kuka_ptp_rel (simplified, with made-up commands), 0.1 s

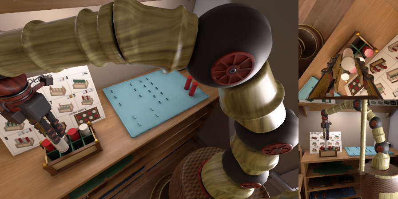R joints -54 18 17 70 0 75 -83, 411 523 1024, 0 -1 -100, 68 73 -1, 33. Torso joints 70. Base. Camera 58 383 1458, 58 -38 -72, -49 -87 7

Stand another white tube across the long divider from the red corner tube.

PTP_REL {A1 -0.52, A2 2.03, A3 -0.50, A4 -1.95, A5 0.06, A6 0.41, A7 0.33}
GRIP(0.0)
